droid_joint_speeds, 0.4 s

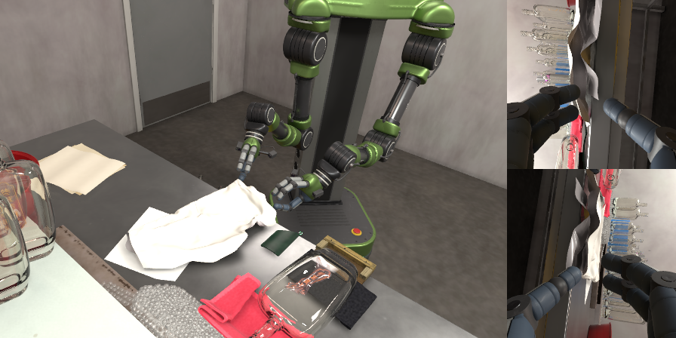R joints 44 -14 144 13 -89 -26, 451 -456 795, 95 -29 -13, 17 10 98, 20, tips 0 -19 146, 12 18 147, -12 18 147. L joints -46 27 85 13 -67 -17, 548 -362 766, 45 -89 -6, -3 5 -100, 23, tips 0 21 145, 12 -19 146, -12 -20 146. Torso joints 335. Camera 1350 -570 1403, -83 13 -55, 11 99 7

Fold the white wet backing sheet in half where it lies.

[-0.06, 0.10, -0.10, -0.04, 0.01, 0.05, 0.84, 0.000, 0.000, 0.000, 0.000, 0.000, 0.000, 0.000, 0.000, 0.000, -0.04, 0.06, -0.29, 0.04, 0.45, 0.00, 0.81, 0.000, 0.000, 0.000, 0.000, 0.000, 0.000, 0.000, 0.000, 0.000, 0.000]
